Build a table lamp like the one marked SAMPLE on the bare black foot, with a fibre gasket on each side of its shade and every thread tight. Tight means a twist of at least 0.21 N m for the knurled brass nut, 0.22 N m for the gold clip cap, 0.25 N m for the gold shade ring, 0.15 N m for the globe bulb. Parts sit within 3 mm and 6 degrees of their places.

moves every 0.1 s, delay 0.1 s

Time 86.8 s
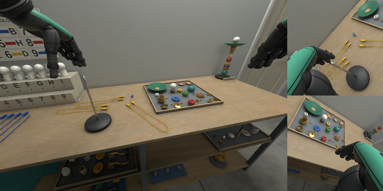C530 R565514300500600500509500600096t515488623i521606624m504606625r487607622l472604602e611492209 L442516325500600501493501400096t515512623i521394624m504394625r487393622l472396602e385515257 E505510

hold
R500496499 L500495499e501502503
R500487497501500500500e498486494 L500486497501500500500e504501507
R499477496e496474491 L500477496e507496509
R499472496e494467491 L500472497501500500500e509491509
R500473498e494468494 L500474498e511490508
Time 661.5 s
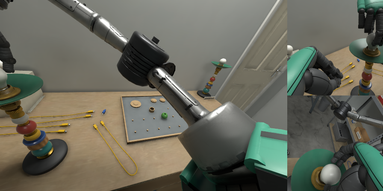C533 R420530301500600499464499407045t515517624i524576625m506576625r490540566l478539560e500515311 L382537280558579520500525403000t513459623i522451625m504449625r488449622l472447609e389554189 E459524

R501500500501537500500t501504500i500499500m500500499l500500499e537498524 Li500498500
R502500499501552500500t502510499i500497500m500497499r500500497l500500498
R502501499501559500500t501515498i499494499m500495499l501500497e549484517
R501500498500560501500m500495499r500500497
R500501498501560501500t502514497i499491498m500492498r500500497l501501498e528468495
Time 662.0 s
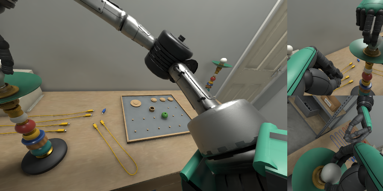C534 R421529301500600500411500454039t514520624i524575626m506574625r490540564l478539558e518511320 L382537279558579520500525403000t513459623i522451625m504449625r488449622l472447609e389554189 E459524

R500501499501559501500r500500497l501500498
R500501499501559501500l500500498
R500501499501560501500r500500497l500500498e487462469
R500501499502561500500
R500501500502561499500t504515498m500493499r500501497l500501498
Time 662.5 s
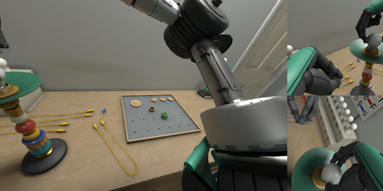C534 R421529301499600500418499557038t514520624i524573625m506573625r490540560l479540554e522493312 L382537279558579520500525403000t513459623i522451625m504449625r488449622l472447609e389553189 E459524

R499502500502561500500e456486457
R499501500502559500500
R500501499502545499500t503515497r500501499l500501498
R499501499501528499500e474511485
R500501500501518500500e481513495
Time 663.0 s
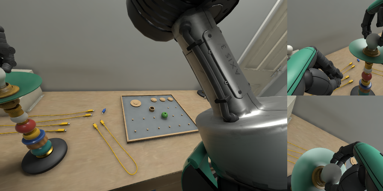C534 R421529301500600502510498600038t514520624i524573625m506573625r490541557l478541552e501488292 L382536279558579520500525403000t513459623i522451625m504449625r488449622l472447609e389553189 E459524

R500501500501516500500r499501499
R500501500501516499500
R499501500500516499500
R499502500500515499500
R500502500500516499500
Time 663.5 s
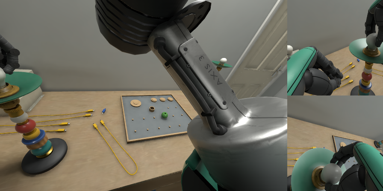C534 R421529301501600501538499592038t514520624i524573625m506573625r490542556l478542551e493492287 L382536279558579520500525403000t513459623i522451625m504449625r488449622l472447609e389553189 E459524

R500502500501519499500
R499502500501518499500
R499502500501511500500
Rt504515498m500493498r500501500
hold
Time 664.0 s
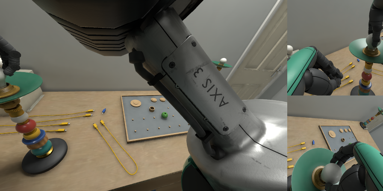C534 R421529301501600502560498580038t514520624i524574625m506573625r490542556l478542551e489492276 L382536279558579520500525403000t513459623i522451625m504449625r488449622l472447609e389554189 E459524

hold
R499502500500491499500t503510499i499495500m500495499
R499502501500480499500t500502500i500499500m500499500e516489517
R499502501499463499500t499499500i500501500m500501500e529491539
R499501501499448500500t499498500m500502500e538496554
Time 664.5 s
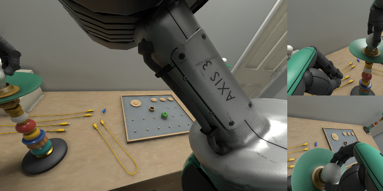C534 R421529301501600502549498587039t515519624i524574626m506573625r490543556l478542551e492489279 L382537279558579521500525403000t513459623i522451625m504449625r488449622l472447609e389554189 E459524

R500500500499440500500t500498500i500502500m500502500
R501498499499439501500t500498500i500503500m500502500
R501498499499439500500t500498500m500502500
R501498499499440500500
R501499500499440500500t500499500m500502500r500500503l500499501
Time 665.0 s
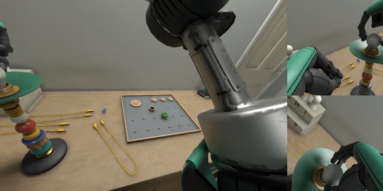C534 R420529301500600502450499586046t514516624i524577625m506577626r490543556l478542551e514490305 L382536279558579521500525403000t513459623i522451625m504449625r488449622l472447609e389553189 E459524

R500499501499439500500r500500504l501498505e526531532
R500499501498440500500r500499503l500498504
R500498500498441500500r500498506l501498504
R500499500498441500500t501500500l501499504
R500500501498440500500r500500503l501500504e474528501
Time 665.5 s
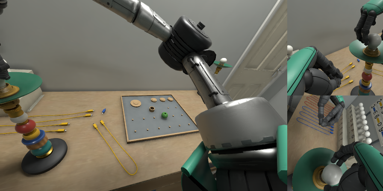C534 R421529301500600501400500495048t514515624i524578625m506578626r490542561l478539555e522506320 L382536279558579520500525403000t513459623i522451625m504449625r488449622l472447609e389554189 E459524

R499500501498439500500r500500502
R499499500498440500500e454509478
R500500499498453500500l500500501
R500500499499469500500r500499501
R501498499500484500500
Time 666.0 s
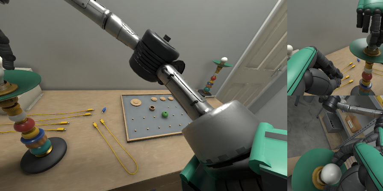C534 R421528301499600499451499413048t515515624i524578625m506579626r490541565l479539559e505513314 L383536279558579520500525403000t513459623i522451625m504449625r488449622l472447609e389553189 E459524

R501499498
hold
hold
hold
hold
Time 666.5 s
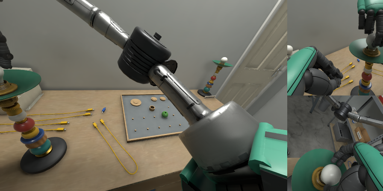C534 R421528300499600499464499407048t515515624i524578625m506579626r490540566l479539560e500513310 L383535279558579520500525403000t513459623i522451625m504449625r488449622l472447609e389553189 E459524

R501500501t500505500i500495500m500494500
R501500501499500500500
R500500501t500505500i500495500m500495500
Rt500502500i500499500m500499500
Rt500507499i499497500m500497499r500500499l500500499
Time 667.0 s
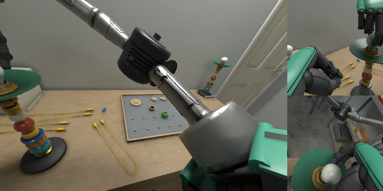C534 R421528301500600498464498407041t515518625i524574626m506574626r490540566l479539560e500513310 L383535279558579520500525403000t513459623i522451625m504449625r488449622l472447609e389553189 E459524

Rt501513498i499494499m500494498r500500497l501500497 Li500498500
Rt501514497i499493498
Rt501515497i499491498m500492498r500500497l501501497
Rr500500497l501500497
Rl500500498
R500499500500502500500r500500497l500500498
R500499500500509500500
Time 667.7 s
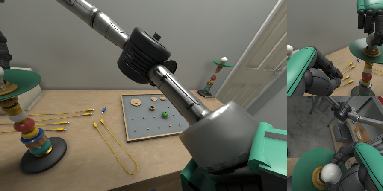C534 R421528301500600498464498407038t515519624i524573625m506572625r490540561l479539555e500513310 L383535279558579520500525403000t513459623i522451625m504449625r488449622l472447609e389553189 E459524

R501499500500519500500i499492499r500501497l500501498
R501500500501536500500
R501500500501552499500e547492524
R501500499500559500500i499493499m500494498r500501499l500501498
R501501499500561501500t501514498r500501499
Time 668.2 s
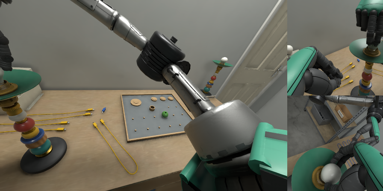C534 R421528301500600499423500436038t515519624i524573625m506572625r490541558l479540553e513512318 L383535279558579520500525403000t513459623i522451625m504449625r488449622l472447609e389553189 E459524

R501502499501560500500t501513498e527468495
R500502499501559500500r499501499
R500502500501559500500t502512498i499494499m500494499l500501500
R500502500501560499500r500501499e485465471
R500503500502561499500r500501499
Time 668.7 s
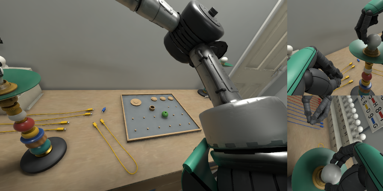C534 R421528301498600499407499538039t514519624i524573625m506573625r490542556l478541551e524497315 L383535279558579520500525403000t513459623i522451625m504449625r488449622l472447609e389553189 E459524

R500503500502561499500e465475460
R500503500502561499500t502512498m500495499
R500502500502560498500
R500502500501556498500e451513467
R500503500501551498500e456517468
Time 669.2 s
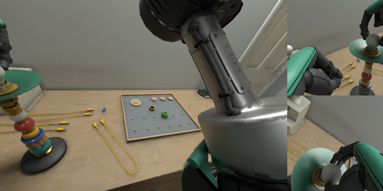C534 R421528301499600501492499600039t514519624i524573625m506573625r490543556l478542551e506487296 L383535279558579520500525403000t513459623i522451625m504449625r488449622l472447609e389553189 E459524

R500504500501544498500
R501504499501533498500
R500503499501522499500t504514498i499494499m500494498
R500502500
R500502500500503500500t503515497i499493499
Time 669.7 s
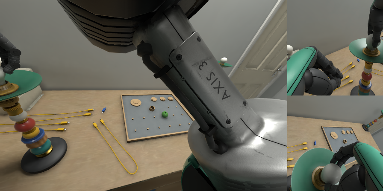C534 R421528301501600501560498580039t515519624i524573625m506572625r490543556l478542551e490491276 L383535279558579520500525403000t513459623i522451625m504449625r488449622l472447609e389553189 E459524

hold
Li501498500
R500502500500497499500t502509499i500496499m500496499
R499502500500489499500t500501500i500499500m500499500
R499503501500476499500t500499500i500501500m500501500e518490521
